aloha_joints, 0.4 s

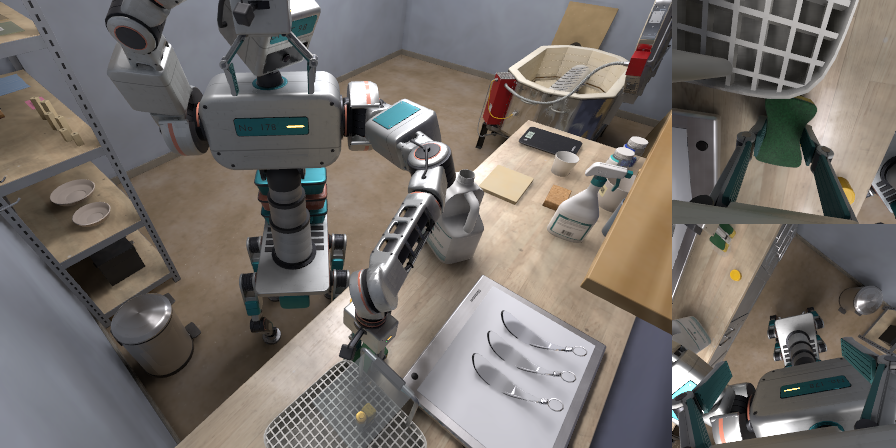R joints 154 -4 -97 57 -88 147 -169, 339 48 506, 0 0 -100, 0 -100 0, 144. L joints 102 21 -113 59 -100 94 138, 690 230 31, 0 0 -100, -74 -67 0, 47. Torso joints 292. Camera 1057 151 824, -71 2 -70, 4 100 -1
[1.774, 0.372, -1.971, 1.038, -1.743, 1.648, 2.406, 0.33, 2.684, -0.076, -1.691, 0.995, -1.542, 2.564, -2.947, 1.00, 0.292]

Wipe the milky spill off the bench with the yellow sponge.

[1.784, 0.455, -1.980, 1.095, -1.753, 1.633, 2.385, 0.32, 2.685, -0.077, -1.692, 0.992, -1.542, 2.565, -2.949, 1.00, 0.292]
